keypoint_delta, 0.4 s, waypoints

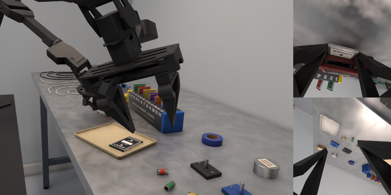R 16 141 394, 41 90 15, -87 34 35, 66. L -138 304 930, 34 87 37, -76 1 66, 53. Camera 326, 2 25 97, 100 -6 0

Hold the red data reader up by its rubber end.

R501499500498503499498501501 L491501498513498494495499503
